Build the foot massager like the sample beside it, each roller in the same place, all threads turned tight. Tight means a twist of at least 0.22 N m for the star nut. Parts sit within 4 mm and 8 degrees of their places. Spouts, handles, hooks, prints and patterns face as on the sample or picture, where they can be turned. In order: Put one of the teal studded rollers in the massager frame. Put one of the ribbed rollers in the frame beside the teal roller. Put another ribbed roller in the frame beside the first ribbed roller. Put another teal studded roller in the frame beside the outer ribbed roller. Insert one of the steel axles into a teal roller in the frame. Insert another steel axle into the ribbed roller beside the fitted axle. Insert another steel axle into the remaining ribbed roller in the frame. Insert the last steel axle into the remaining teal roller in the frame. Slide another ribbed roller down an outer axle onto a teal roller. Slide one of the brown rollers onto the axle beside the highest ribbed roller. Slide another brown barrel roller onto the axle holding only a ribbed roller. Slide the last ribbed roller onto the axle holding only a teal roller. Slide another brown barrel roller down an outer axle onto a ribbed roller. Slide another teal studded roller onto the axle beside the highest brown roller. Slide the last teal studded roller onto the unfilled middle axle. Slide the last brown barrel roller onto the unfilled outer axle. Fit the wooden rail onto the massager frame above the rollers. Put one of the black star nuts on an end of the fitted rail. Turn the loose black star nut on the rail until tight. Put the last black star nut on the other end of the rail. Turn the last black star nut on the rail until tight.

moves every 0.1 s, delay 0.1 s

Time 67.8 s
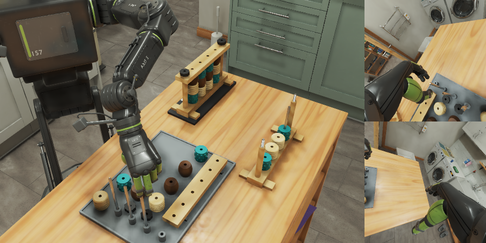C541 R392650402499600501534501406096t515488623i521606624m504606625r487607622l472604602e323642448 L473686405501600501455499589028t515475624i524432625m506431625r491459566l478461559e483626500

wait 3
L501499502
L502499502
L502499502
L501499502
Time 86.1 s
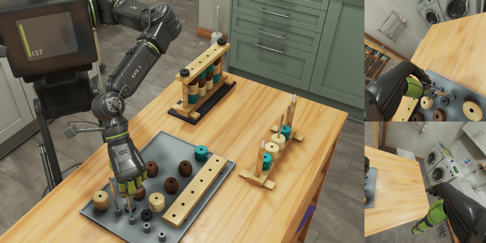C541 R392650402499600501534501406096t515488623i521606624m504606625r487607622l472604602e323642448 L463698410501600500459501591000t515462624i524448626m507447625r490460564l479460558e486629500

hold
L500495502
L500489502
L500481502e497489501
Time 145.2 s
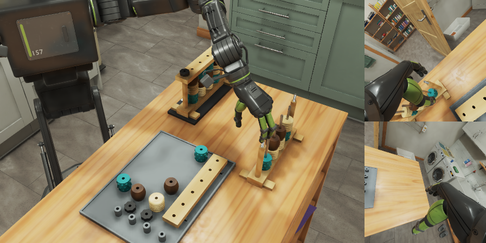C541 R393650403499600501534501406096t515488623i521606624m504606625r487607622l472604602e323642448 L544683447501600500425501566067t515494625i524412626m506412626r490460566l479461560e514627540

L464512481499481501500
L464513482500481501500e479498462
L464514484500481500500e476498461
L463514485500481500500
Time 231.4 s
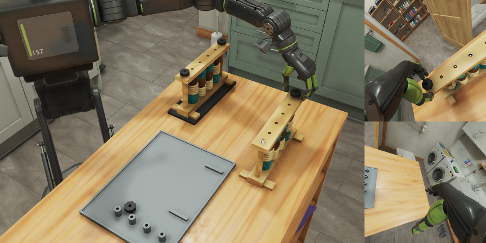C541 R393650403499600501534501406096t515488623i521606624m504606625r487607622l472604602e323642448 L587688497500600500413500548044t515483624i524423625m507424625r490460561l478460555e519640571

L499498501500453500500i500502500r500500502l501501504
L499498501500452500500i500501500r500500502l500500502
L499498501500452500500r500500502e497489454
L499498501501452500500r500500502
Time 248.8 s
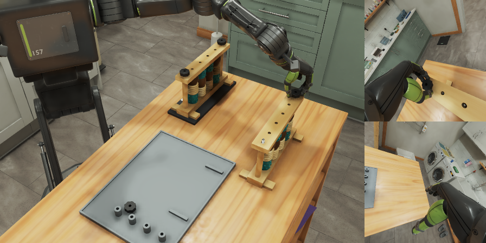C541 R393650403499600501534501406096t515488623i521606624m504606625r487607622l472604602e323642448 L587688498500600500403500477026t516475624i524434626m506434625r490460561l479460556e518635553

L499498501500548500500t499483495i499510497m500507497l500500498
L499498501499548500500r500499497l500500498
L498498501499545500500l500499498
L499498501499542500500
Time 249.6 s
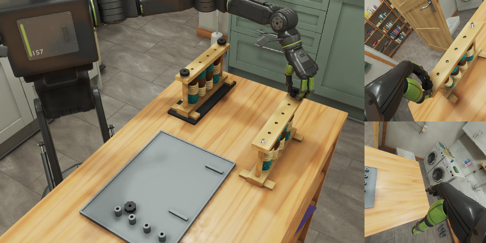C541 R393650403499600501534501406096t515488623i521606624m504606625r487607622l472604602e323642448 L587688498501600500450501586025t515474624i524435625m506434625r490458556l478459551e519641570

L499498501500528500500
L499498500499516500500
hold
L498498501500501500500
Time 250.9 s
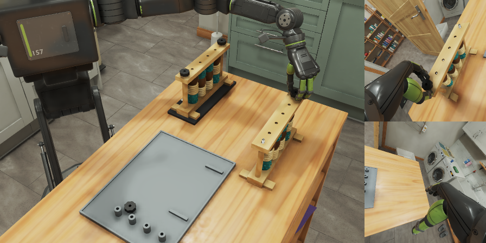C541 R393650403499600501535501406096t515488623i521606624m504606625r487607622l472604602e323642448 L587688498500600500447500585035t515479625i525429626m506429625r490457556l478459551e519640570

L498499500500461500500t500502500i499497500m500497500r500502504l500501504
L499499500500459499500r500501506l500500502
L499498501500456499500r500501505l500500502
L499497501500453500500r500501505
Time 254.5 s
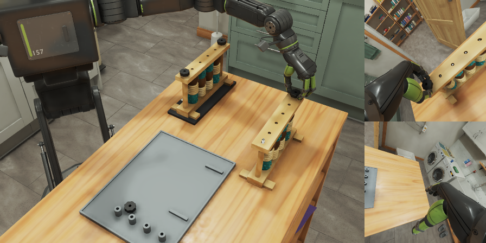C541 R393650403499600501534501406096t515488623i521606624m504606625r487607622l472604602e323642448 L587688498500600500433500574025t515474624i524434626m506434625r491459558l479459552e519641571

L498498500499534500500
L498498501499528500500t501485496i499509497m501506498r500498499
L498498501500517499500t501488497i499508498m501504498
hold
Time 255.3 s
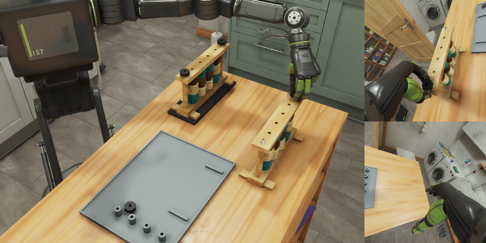C541 R393650403499600501535501406096t515488623i521606624m504606625r487607622l472604602e323642448 L587688497501600499480501598026t515475624i524434626m507434625r490457556l478458551e519641558

L498498501500499500500t500497500i500502500m500501500
L498498501500496500500t500501500i500499500m500499500
L498498501500487500500t500503500i500497500m500497500
L498499501500477500500t500505500i500493500m500494500
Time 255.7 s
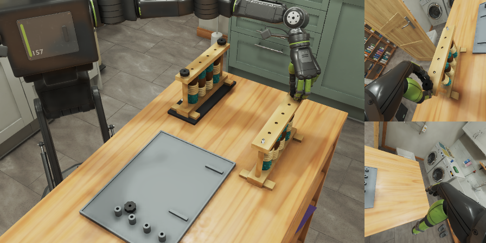C541 R393650402499600501534501406096t515488623i521606624m504606625r487607622l472604602e323642448 L587688497500600500476501597029t515477625i524433626m507433625r490457556l478458551e519641559

L498499501500469500500t501508499i500490499m500491500r500501502l500501501
L498498501500464500500t500504499i500493499m500494500r500502506l500502505e498497521
L498498500499462500500t500501500i500497500r500501504l500501504
L498498500499461500500m500499500r500503504l501501506
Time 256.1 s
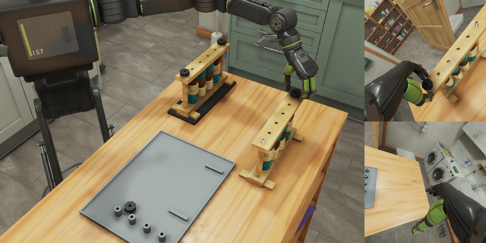C541 R393650403499600501534501406096t515488623i521606624m504606625r487607622l472604602e323642448 L587688498500600500430500571044t515483624i524424625m507425625r490459560l478460554e519641571

L499498501500459500500r500502504
L499498501500455500500l501501504e500490483
L499498501500453500500l500500502
L499497501500452500500r500499501l500500501
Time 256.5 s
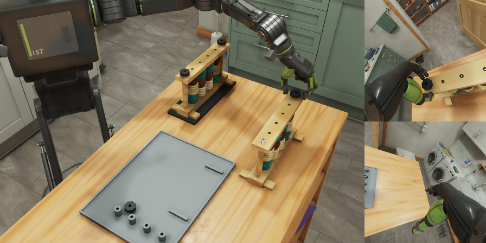C541 R393650403499600501534501406096t515488623i521606624m504606625r487607622l472604602e323642448 L587688498500600499401500515043t515482625i524424626m507424625r490461564l479461559e519637566

L499498501501452500500r500499501
L499498501501452500500r500499501e492491445
L498499501500454500500
L498498501500461500500r500500501
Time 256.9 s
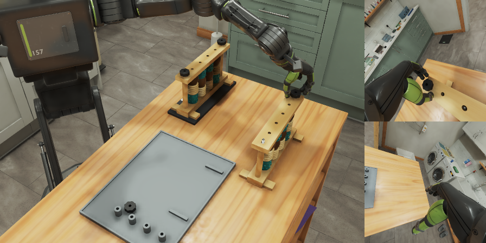C541 R393650402499600501534501406096t515488623i521606624m504606625r487607622l472604602e323642448 L587688498500600499414500448043t515482625i524424626m507424625r490460565l479461559e517634545

L497499501500471500500
L497498501500485500500
hold
hold
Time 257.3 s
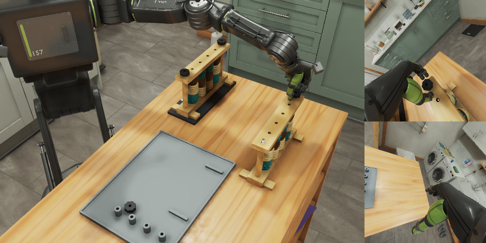C541 R393650402499600501535501406096t515488623i521606624m504606625r487607622l472604602e323642448 L587688498499600499431499427043t515482625i524424626m507424625r490460566l479461559e513637534

hold
L498499501500499500500t500494500i500506500m500505500
hold
Lt500495500i500506500m500505500
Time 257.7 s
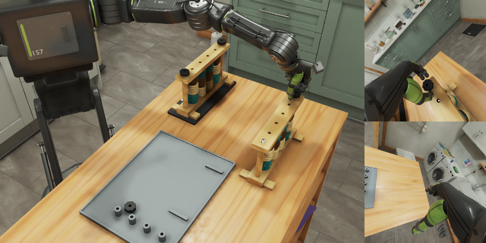C541 R393650403499600500534501406096t515488623i521606624m504606625r487607622l472604602e323642448 L587688498499600500432499427038t515479625i524427626m507427625r490460566l479461559e513637533

Lt500495500i500506500m500505500
Lt500496500i500506500m500505500
Lt500498500i500507500m500505500
Lt500500499i500501499m500502500
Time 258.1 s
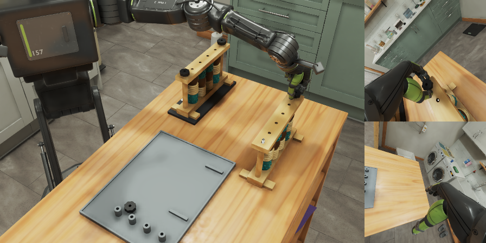C541 R393650403499600501534501406096t515488623i521606624m504606625r487607622l472604602e323642448 L587688498499600500432499427028t515476625i524433626m507432625r490460566l479461559e513637532

L498498501500503500500t500491498i499505498m500502499r500500499
L498498501500513500500t501484496i499507498m500504498r500500497l500500497
L498498501500524499500t501480495i498510497m499507497l501500497
L498498502500535499500t502481495r500500497
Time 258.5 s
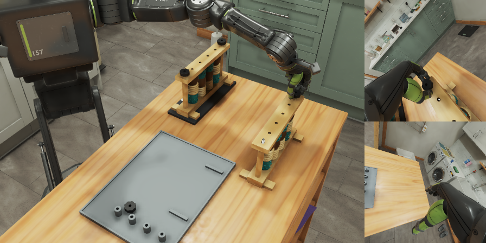C541 R393650402499600501535501406096t515488623i521606624m504606625r487607622l472604602e323642448 L587688498499600500423499436026t515475624i524434626m507433625r490460564l479461558e514636537

L498498502500543500500r500500497l501499498e510498552
L498498501500547500500i499510497m500506498r500500497l500500498
L498498501500548500500i499511497r500500497l500500498
L498498500499548500500t500483495r500500497l500500498
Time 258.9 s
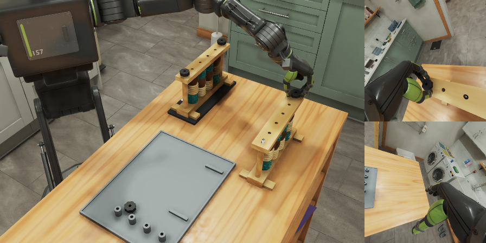C541 R393650403499600501535501406096t515488623i521606624m504606625r487607622l472604602e323642448 L587688498500600500400500494025t516474624i524433626m506434625r490460561l479460555e519635558

L498498500499548500500
L498498500500545500500r500499498l500499498
L498498501500542500500
L498498501499540500500
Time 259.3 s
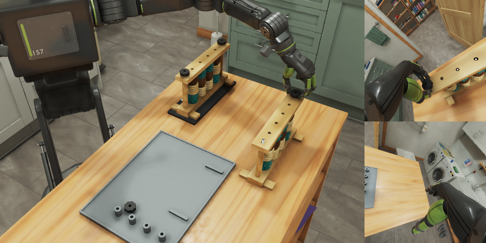C541 R393650403499600501534501406096t515488623i521606624m504606625r487607622l472604602e323642448 L587688498500600500418500558025t515473624i524433626m506434625r491460558l479460553e519640571

L498498501499538500500r499499499l500499499
L498498500500537500500e501498476
L498498500500534500500
L498498500500528500500t502483496r500499499
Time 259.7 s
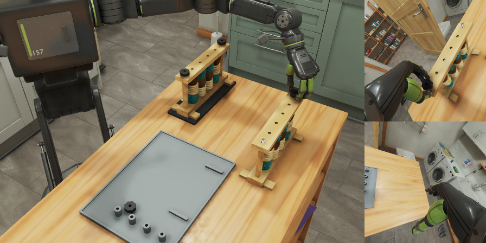C541 R393650403499600501534501406096t515488623i521606624m504606625r487607622l472604602e323642448 L587688498500600500466500594025t514474624i524433626m506434625r490459557l478459551e519641564

L498498500499517500500
hold
L497498501500501499500
hold
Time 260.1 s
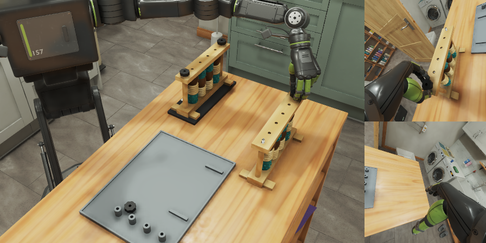C541 R393650402499600501534501406096t515488623i521606624m504606625r487607622l472604602e323642448 L587688497500600499480501598025t515474624i524434625m506434625r490458556l478458551e519641558

hold
L498498501500499500500t501487497i499507498m500504499r500499500
L498498501500497500500t500496500i500502500m500501500r500499500
L498498501500488500500t500501500i500499500m500499500r500501500
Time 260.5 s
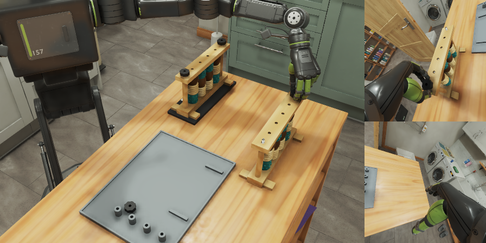C541 R393650403499600501534501406096t515488623i521606624m504606625r487607622l472604602e323642448 L587688497501600499478501598026t514475625i524434626m506434625r490457556l478458551e519641559

L498498501500478500500t500503500i500497500m500497500r500501500
L498498502500469500500t501505500i500493500m500494500
L498498501500464500500t501508500i500491500m500491500r500502503l500501504
L498498500499462500500t501505500m500493500r500501506l500501503e498495513
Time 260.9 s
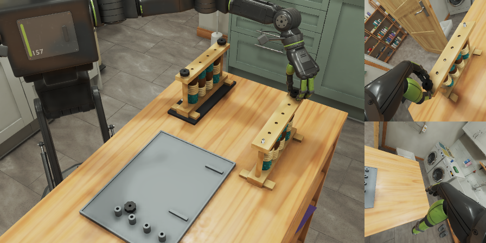C541 R393650403499600501534501406096t515488623i521606624m504606625r487607622l472604602e323642448 L587688498500600500447500585035t514479625i524429626m506429625r490459556l478459551e519641568

L498498500499461500500l500502506
L499498501500459500500i499500500r500500503
L499499501500456500500t500499500r500500502l501501504
L499499501500453500500r500500502
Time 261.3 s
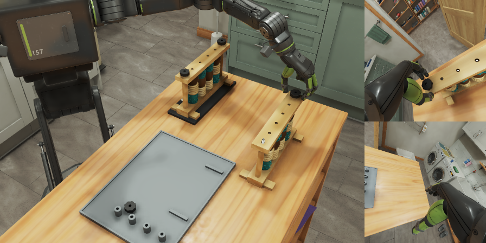C541 R393650403499600501534501406096t515488623i521606624m504606625r487607622l472604602e323642448 L587688498500600500409500541044t515483625i524424626m506424625r490460562l478461558e519639571

L499499501500452500500r500500502
L499498501500452500500r500500502
L499498501501452500500r500500502
L498498501501453500500
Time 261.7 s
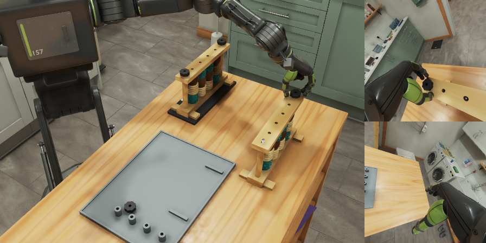C541 R393650403499600501534501406096t515488623i521606624m504606625r487607622l472604602e323642448 L587688498500600499404500473043t515482625i523424626m506424625r490460565l479461559e519636558

L497498501500460500500
L497499501500470500500
L498499501500484500500
hold
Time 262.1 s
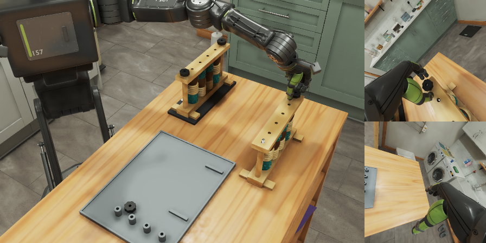C541 R393650402499600501535501406096t515488623i521606624m504606625r487607622l472604602e323642448 L587688497500600500431500428043t515482625i523424626m506424625r490460566l479461559e513637534

hold
hold
L498498502500500500500t500494500i500506500m500505500
L497498501500499500500
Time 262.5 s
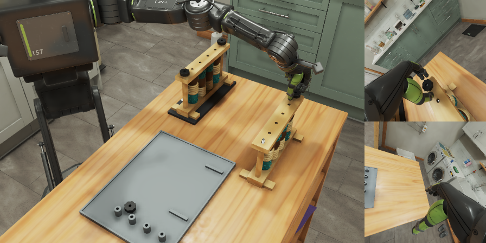C541 R393650403499600500534501406096t515488623i521606624m504606625r487607622l472604602e323642448 L587688498500600500431500428041t515481625i523426626m506425625r490460566l479461559e513637533

Lt500494499i500506499
Lt500495499i500506499m500505500
Lt500496500i500505500
Lt500501500i500499500m500505500
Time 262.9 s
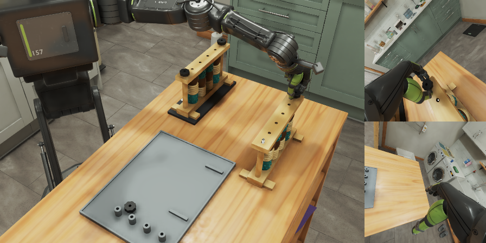C541 R393650402499600501534501406096t515488623i521606624m504606625r487607622l472604602e323642448 L587688498500600500432500427029t515476624i524432625m506431625r490460566l479461559e513637533

Lm500505500
L498499501500503500500t500498500i500502500m501500500
L498499501500513500500t500491499i500505500m500502499r500500499
L498498501500524500500t501488498i500507499m500503498r500500497l500500497
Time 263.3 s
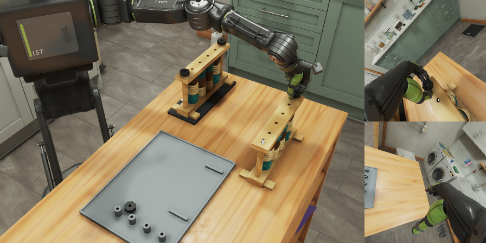C541 R393650402499600501534501406096t515488623i521606624m504606625r487607622l472604602e323642448 L587688498500600500426500433028t515475625i524432626m506432625r490460566l479461559e515637537

L499498502500535500500t500491498i499505499l501500497e512494547
L499498502500543500500t500490497i499505498m500505498r500500497
L498498502499547500500t499488497i499505498r500500497l501499498
L499498501499548500500t499486496i499506498m500506498l500500498
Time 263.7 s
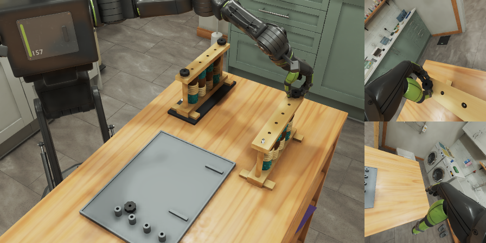C541 R393650403499600501534501406096t515488623i521606624m504606625r487607622l472604602e323642448 L587688497500600500403500476026t517474624i524433625m506433625r490460562l479461556e518635553

L499498501500548500500t499485496i499508498r500500497l500500498
L498498501500548500500t499484495m500507497r500500497l500500498
L499498501499545499500t499484496l500499498
L499498501499542499500i499509498m500508497r500499498l500499498
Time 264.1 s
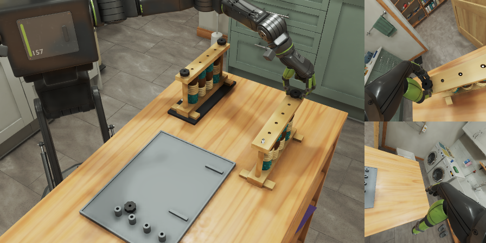C541 R393650403499600501534501406096t515488623i521606624m504606625r487607622l472604602e323642448 L587689498500600501410499544025t516473624i524433625m506433625r491460559l479460554e519640569

L499498501499540500500t499485496e500500497
L499498500499539500500
L499498500499537500500r499499499l500499499
L499498500500534499500
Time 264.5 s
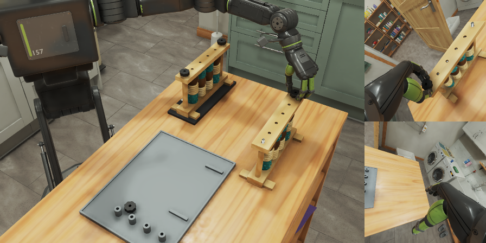C541 R393650403499600501534501406096t515488623i521606624m504606625r487607622l472604602e323642448 L587688498500600499449500586025t516473624i524434625m506433625r491459558l479460552e519641570

L499498500500528499500
L498498500500517500500m500507498r500499499
hold
hold
